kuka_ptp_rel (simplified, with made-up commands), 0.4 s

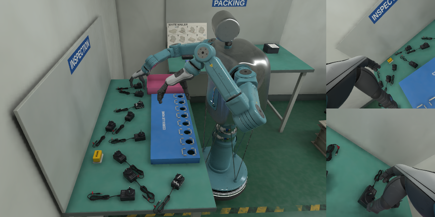R joints 77 46 -74 100 38 -83 77, 593 -263 77, 0 1 -100, 91 -41 0, 75, tips 15 2 125, 21 91 126, 4 92 125. L joints 92 72 -37 118 84 -104 39, 438 360 356, 0 0 -100, -100 0 0, 96, tips 15 12 123, 21 -106 124, 4 -106 125. Torso joints 254. Base. Camera 574 1118 838, -9 -82 -57, -99 12 0

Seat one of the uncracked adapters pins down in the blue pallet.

R: PTP_REL {A1 -4.01, A2 -1.23, A3 -1.18, A4 -2.57, A5 -3.89, A6 3.80, A7 1.59}
R: GRIP(75.3)
